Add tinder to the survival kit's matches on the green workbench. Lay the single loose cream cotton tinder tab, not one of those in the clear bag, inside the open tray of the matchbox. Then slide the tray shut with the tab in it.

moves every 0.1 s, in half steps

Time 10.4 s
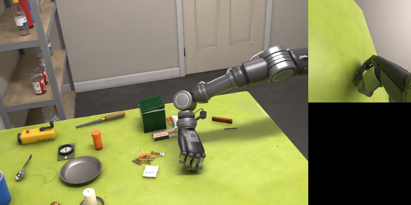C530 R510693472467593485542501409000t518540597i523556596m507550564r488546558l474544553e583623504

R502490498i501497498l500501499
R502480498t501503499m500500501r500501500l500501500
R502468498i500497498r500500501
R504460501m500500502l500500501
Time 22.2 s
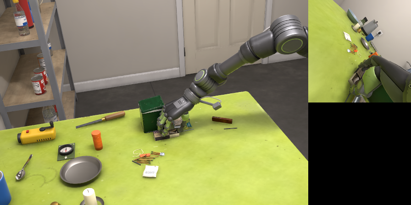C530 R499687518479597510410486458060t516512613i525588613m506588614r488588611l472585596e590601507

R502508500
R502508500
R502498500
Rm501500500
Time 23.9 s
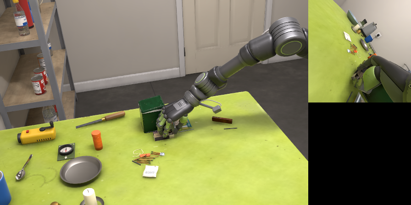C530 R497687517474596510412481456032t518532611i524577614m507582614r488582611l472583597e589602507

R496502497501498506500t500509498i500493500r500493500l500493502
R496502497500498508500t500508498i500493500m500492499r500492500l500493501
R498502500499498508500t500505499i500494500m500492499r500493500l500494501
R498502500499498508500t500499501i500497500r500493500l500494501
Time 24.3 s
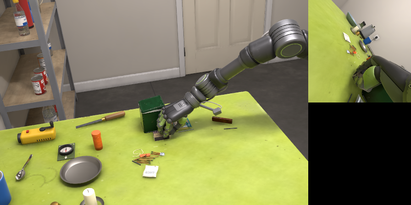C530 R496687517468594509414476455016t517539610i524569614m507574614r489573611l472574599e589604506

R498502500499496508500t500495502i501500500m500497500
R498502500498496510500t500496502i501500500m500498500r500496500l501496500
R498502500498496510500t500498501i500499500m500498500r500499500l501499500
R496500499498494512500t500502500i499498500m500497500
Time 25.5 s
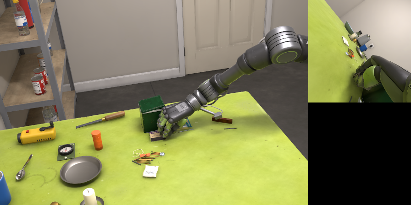C530 R494688516453588501424461448011t517540612i525565613m506568614r489564611l472566600e586608506

Rt500504499r500501500
Rm500497500r500498500l500498500
R500502500t500501500m500498500
R500502500500500500500t500501500i500499500m500497500r500497500l500497500
Rt500502500m500497500
R502502500i500499500r500498500
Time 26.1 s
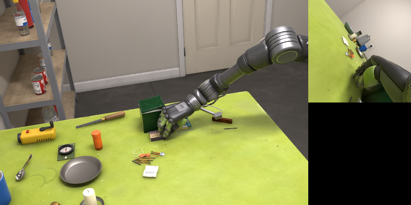C530 R494688516453588501424460448008t517540612i525563613m506567614r489561612l472562599e586608506

Rt500503499m500497499l500499500
Rt500503499i500498500m500496499r500498500l500499500
Rt500503499
Rl500499500
R500496500t500498500i500504500m500501500r500504501l500504500
R500488500t499483502i501516501m500511501r500517502l500513500
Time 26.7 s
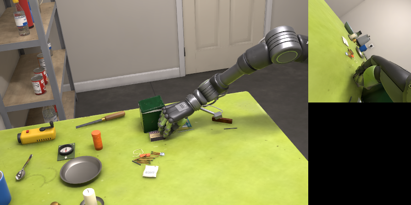C530 R494688516453588501424460448009t517540612i525563612m506567614r489561612l472562599e586608506

R496480497503502496500t499470502i500525501m500522501r500528501l497527496
R497478495504506491500t500470501i500526499r500529499l499523496
R497480493507510487500m500516499l501515496
R497482495507512487500m500509499r500509498
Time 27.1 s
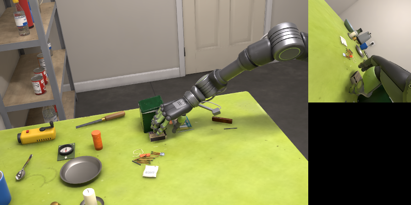C530 R493684516459591505420467451063t516510614i525588613m506589615r489592612l472584597e588606505

R494486497508510487500l500506498
R494488497508510487500
R494492497507510485500l499506498
R493494497507510487500
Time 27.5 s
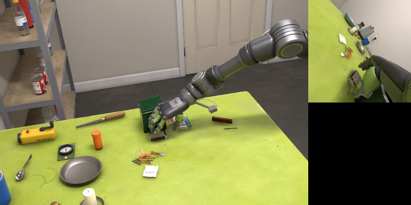C530 R492683515469594512414477455067t516508613i525588613m507593615r489593611l472590595e589603505

R493498497507510487500
R491498496507510487500
R488498498507512487500
R490500498508512487500e493526482
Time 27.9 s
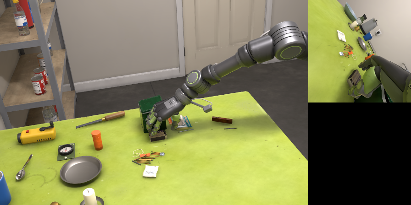C530 R490683515478596519409487461067t516507613i525588613m507593615r489593611l471591594e588605505

R490500498508510487500e495534475
R490502498507510487500e495540475
R492502499507512487500
R492504499507512487500
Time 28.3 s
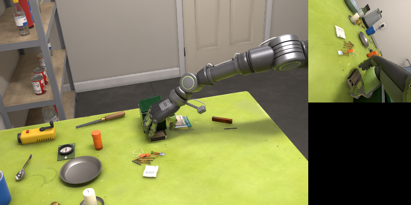C530 R488684515488596525406497467067t516507613i525588613m507593615r489593611l471591594e587612500

R494502497504508491500
R494500499503504494500
hold
hold
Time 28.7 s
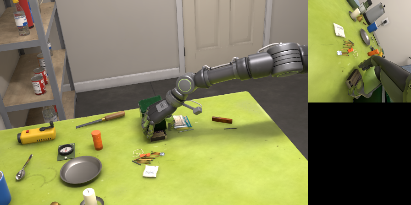C530 R487684515493596527405502470067t516507613i525588613m507593615r489593611l471591594e586617499

hold
R502498498
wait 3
R502498500t500499500i500504499r500501500l500501500
R500502500500496500500
R500506500500492500500
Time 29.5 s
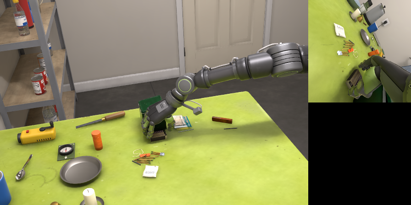C530 R486685515492596527405502468068t516507613i525589613m507593615r489594611l472591594e586617499

R500508498
R500506498
R502506498
R502508500
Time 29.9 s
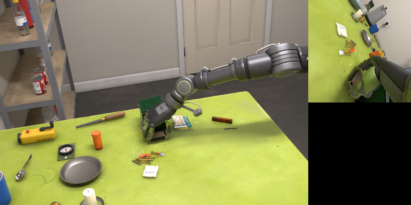C530 R486686514492596527406501466068t516507613i525589613m507593615r489594611l472591594e585618500

R502508500
R502508500
R502506500
R502506500
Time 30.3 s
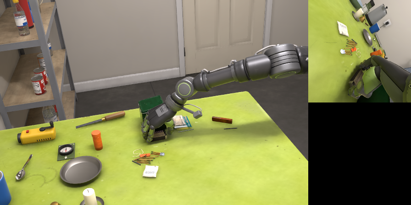C530 R486688514492596527406501466068t516507613i525589613m507593615r489594611l472591594e585619500

hold
hold
hold
Rt500503500i500501500m500498500r500497500l500499500
Rt500505500i500499500m500499500
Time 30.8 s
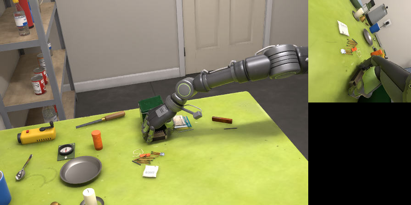C530 R486689514492596527406501466067t516508613i525589613m507592615r489592611l472589595e585619500

Rt500501500m500501500l500499501
Rt500504500m500496500r500497500l500499500
Rt500504500i500499500m500499500
Rt500510500i500497501m500498500
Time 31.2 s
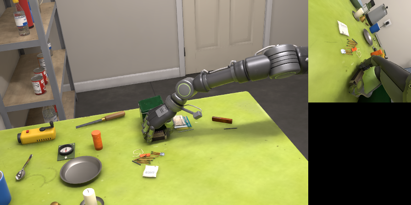C530 R486689514492596527406501466061t516512613i525587613m506590615r489589611l472587595e585619500

Rt500501500i500502500m500498500l500501500
Rt500502500m500499500
Rt500507499i500499500m500497500r500496500l500497501
Rt501514498i500495501m500495500r500497500l500497501
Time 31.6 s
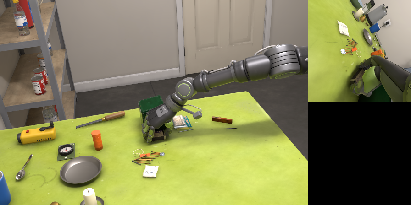C530 R486689514492596527406501466055t516517613i525587613m506589615r489587611l472586596e585619500

Rt501514498i500494501r500496500l500497501
Rt501512498i500495500m500493499l500497501
Rt500511498i500495500m500492499l500496501
Rt500512498i500496500m500492499r500496500
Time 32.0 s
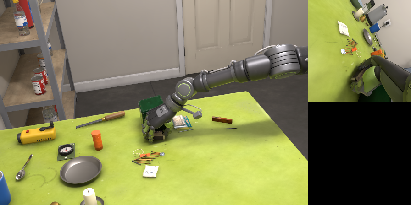C530 R486689514492596527406501466048t517520613i525581613m506587614r488587611l472582597e585619500

Ri500498500
Rr501496500
Rt499512498r501495500
hold
